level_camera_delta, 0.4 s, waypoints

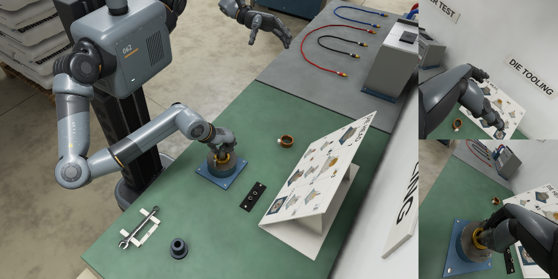R 20 815 654, 1 100 -1, 89 0 45, 15, tips 17 33 123, 25 63 124, 6 65 125, -13 40 63. L 180 513 859, 7 27 -96, -100 3 -6, 96, tips 17 13 122, 29 -106 123, 6 -107 125, -18 -107 121. Base. Camera 918, -2 76 65, 100 3 0

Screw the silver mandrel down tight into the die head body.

R503499501501601498485t504530486i499483494m500482491r500500496 L501500499500500500500 B500500500
